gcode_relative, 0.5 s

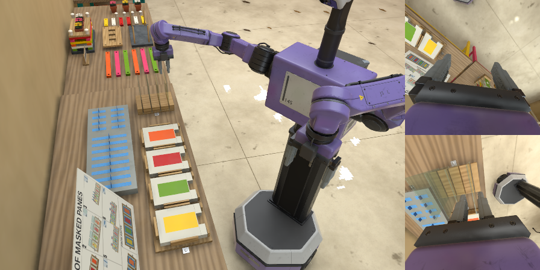R 224 -700 180, -2 1 -100, -84 54 3, 26. L 528 221 424, 0 0 -100, 0 100 0, 94. Base. Camera 1121 405 1054, -54 -50 -68, -70 72 2

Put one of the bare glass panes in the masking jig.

T1 G91 G1 X-1.6 Y1.0 Z-33.2 A0.1 B-0.2 C-0.4 S26.0
